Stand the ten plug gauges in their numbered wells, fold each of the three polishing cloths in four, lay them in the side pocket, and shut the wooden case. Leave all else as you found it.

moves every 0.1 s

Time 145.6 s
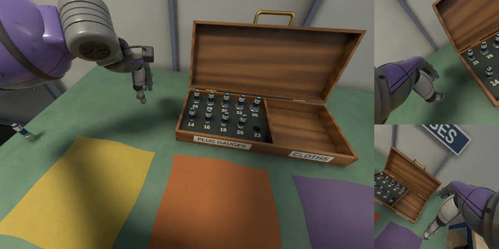C550 R595496285500600500513500599096t515488623i521606624m504606625r487607622e611488201 L466568336501600501495501400043t515482624i521425626m504424625r487424622e394527282 E509549

L454500492499497501500e470499467
L455500490499497500500e473497465
L456499489500497500500
L455500489500497500500
L456500489500497500500
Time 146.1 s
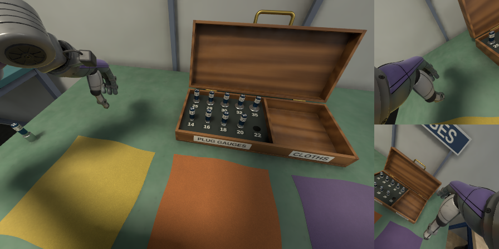C550 R595496285500600500513500599096t515488623i521606624m504606625r487607622e611488201 L439567330501600501501501400043t515482624i521425626m504424625r487424622e379527262 E509549

L456500489499496500500
L457500489499496501500
L455500489500497501500
L455500489500497500500
L454500489500497500500
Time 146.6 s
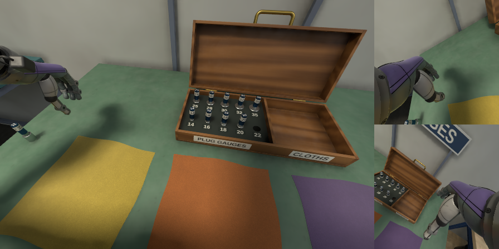C550 R595496285500600500513500599096t515488623i521606624m504606625r487607622e611488201 L415567324501600500507500400043t515482624i521425626m504424625r487424622e372527240 E509549

L455500489499497500500
L456500489499497500500e496503469
L456500489500497500500e499503471
L455500489500496500500e499503471
L455500489500496501500e501501477
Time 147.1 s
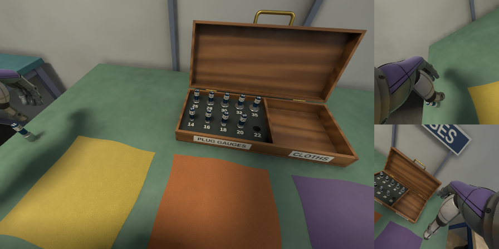C550 R595496285500600500513500599096t515488623i521606624m504606625r487607622e611488201 L392567317501600500513500401043t515482624i521425626m504424625r487424622e371528223 E509549

L456501489500497501500e501503478
L463505490500498500500
L472509493500498500500
L482513496
L492514498
